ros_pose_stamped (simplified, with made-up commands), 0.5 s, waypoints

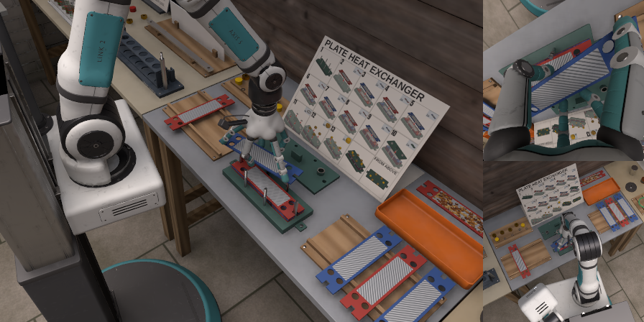R 446 -15 116, 0 0 -100, 92 40 0, 60, tips 0 -38 147, 101 -33 138, 22 30 147, -22 31 146, -105 -34 137. Base. Camera 50 -701 886, 31 63 -71, 90 -43 2
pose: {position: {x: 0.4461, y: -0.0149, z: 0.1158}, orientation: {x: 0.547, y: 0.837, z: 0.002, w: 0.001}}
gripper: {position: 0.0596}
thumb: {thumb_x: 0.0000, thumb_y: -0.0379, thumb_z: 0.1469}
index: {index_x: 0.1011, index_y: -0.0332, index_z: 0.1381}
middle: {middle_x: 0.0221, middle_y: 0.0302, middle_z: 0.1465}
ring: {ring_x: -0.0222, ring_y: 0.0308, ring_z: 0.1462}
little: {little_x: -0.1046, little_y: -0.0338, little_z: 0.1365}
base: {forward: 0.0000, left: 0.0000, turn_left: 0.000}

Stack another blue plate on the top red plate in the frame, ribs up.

pose: {position: {x: 0.4499, y: -0.0554, z: 0.1097}, orientation: {x: 0.628, y: 0.778, z: -0.002, w: -0.001}}
gripper: {position: 0.0445}
thumb: {thumb_x: 0.0000, thumb_y: -0.0326, thumb_z: 0.1453}
index: {index_x: 0.1001, index_y: -0.0331, index_z: 0.1387}
middle: {middle_x: 0.0216, middle_y: 0.0264, middle_z: 0.1455}
ring: {ring_x: -0.0220, ring_y: 0.0278, ring_z: 0.1454}
little: {little_x: -0.1060, little_y: -0.0342, little_z: 0.1358}
